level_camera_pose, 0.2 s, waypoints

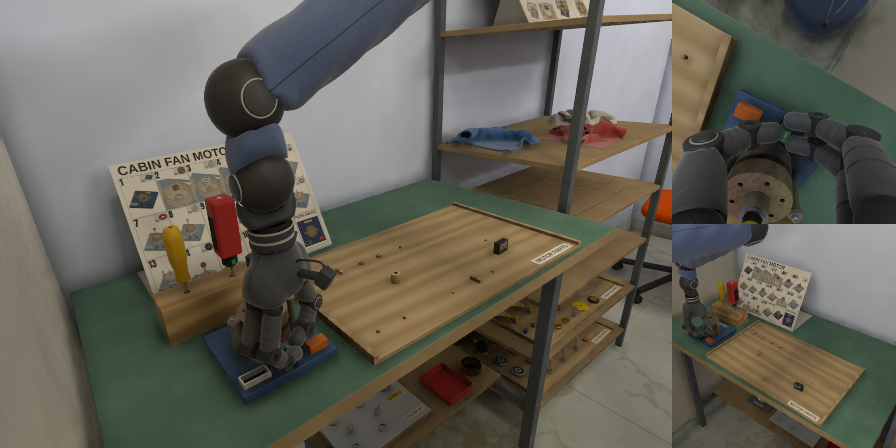R -93 401 481, 2 100 2, -51 3 -86, 1, tips 0 -13 158, 15 9 159, -15 12 160. Base. Camera 445, -3 39 92, 100 7 0
R477600370502600502449503414001t500500500i500500500m500500500 B500500500

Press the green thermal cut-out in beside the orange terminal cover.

R477601370502600502449503414000t500502499m500496498
